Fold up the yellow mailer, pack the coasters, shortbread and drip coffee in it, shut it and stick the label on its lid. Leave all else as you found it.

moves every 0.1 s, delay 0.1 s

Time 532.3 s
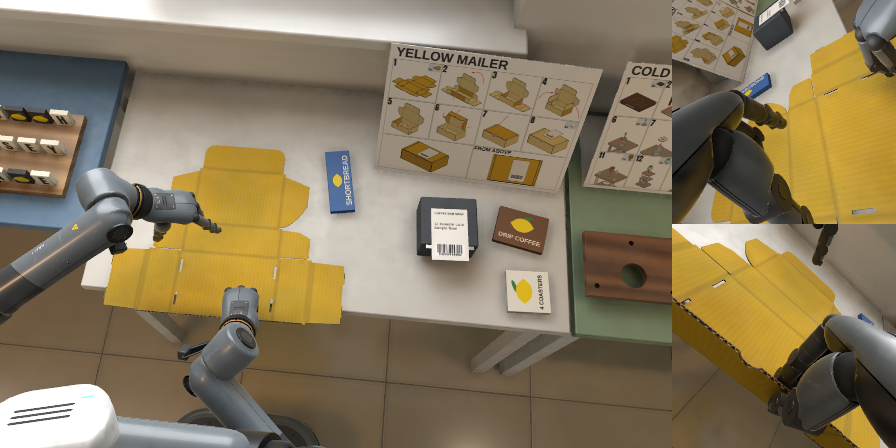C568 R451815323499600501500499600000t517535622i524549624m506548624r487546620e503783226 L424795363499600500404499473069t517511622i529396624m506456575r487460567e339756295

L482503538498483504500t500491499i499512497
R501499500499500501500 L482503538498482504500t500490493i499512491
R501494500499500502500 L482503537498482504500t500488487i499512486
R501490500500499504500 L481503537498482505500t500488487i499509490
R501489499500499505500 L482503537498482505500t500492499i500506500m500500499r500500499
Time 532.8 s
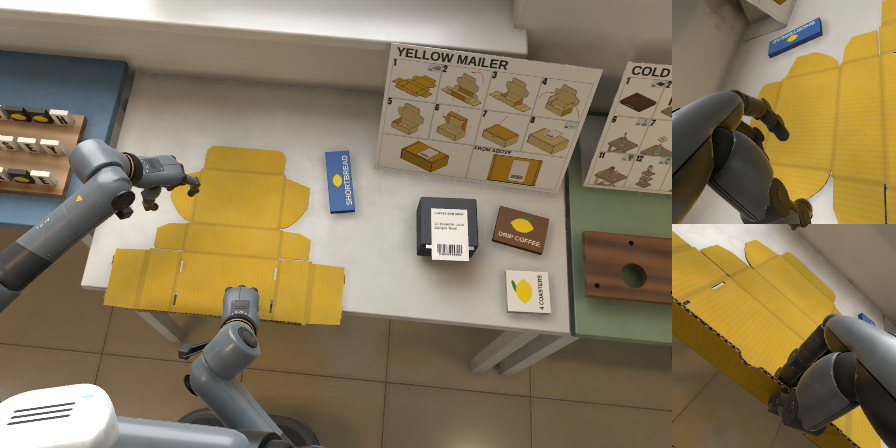C568 R451813323498600500500500600000t517535622i524549624m506548624r487546620e503783226 L414797383493600493418490444038t517491618i527418617m506456575r487460567e344754302

R501488500500500504500 L483504536498484504500t500500499i500501498m500501500r500501500
R501488500500500504500 L486508533499486504500t500499498i500500499m500500501r500501500
R501488500500499505500 L491514529500490503500t501490496i500509496m500500498r500500499
R501488499500499505500 L497520523t500502498i500499498m500499500r500499500
R501489500501499505500 L501523517t500501500i500500499
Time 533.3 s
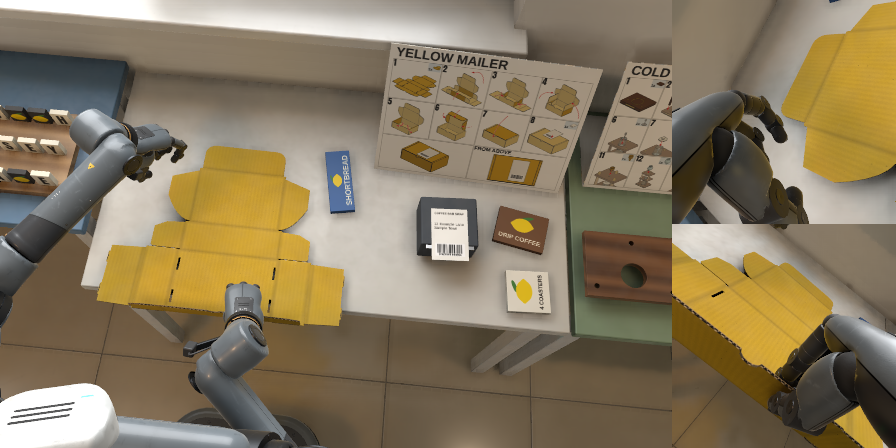C568 R451807322489599501498499600000t517535622i524549624m506548624r488546620e504783225 L406801401489598486437482424027t518483611i527424612m506456575r487460566e353751311

R500489500501500505500 L502524514t499504497i500496498m500500501r500500501
R500491500500500504500 L501522510
R500495500 L501517505
L500515501t500500499
L500514499
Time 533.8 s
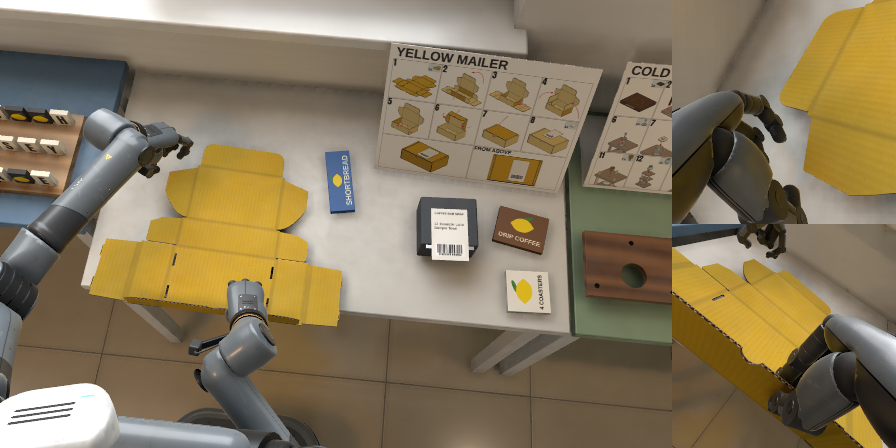C568 R451802322482598501498498600000t517535622i524549625m506548624r488546620e504782224 L407813408489598486437482424028t517484608i527423609m506456575r487460567e362752315

Rt505532484i498476487r500499499 L500511499
hold
hold
hold
L500506498
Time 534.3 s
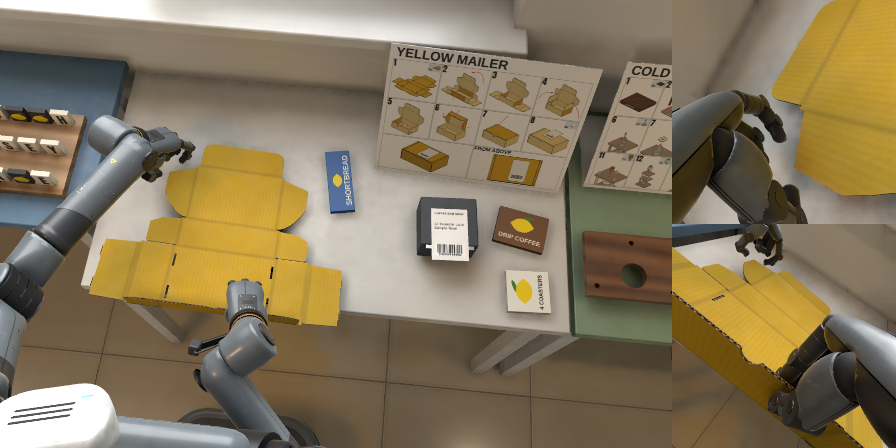C568 R451802322482598501498498600000t517535622i524549625m506548624r487546620e504782224 L407817408489598487437483424028t517484608i527423609m506456575r487460567e363753314

L500512497
L500514497
L499512497
L497508493
L495503488
